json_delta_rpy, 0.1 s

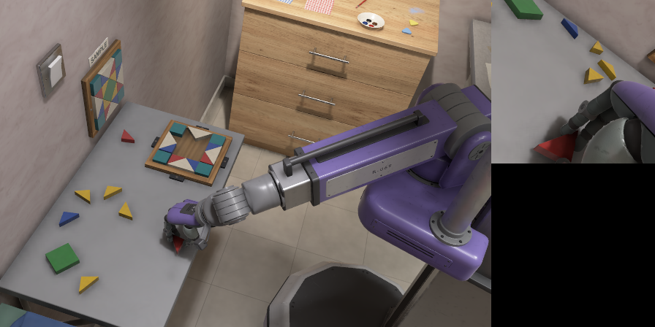R 471 420 27, 0 0 -100, 100 3 0, 18, tips 14 31 121, 25 68 123, 6 61 122, -8 28 68, -17 30 60. Base. Camera 68 1003 1071, 29 -62 -73, -84 -53 12

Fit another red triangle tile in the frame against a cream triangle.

{"arm": {"position": {"x": 5.5, "y": -6.7, "z": 9.9}, "grip": 0.04}}
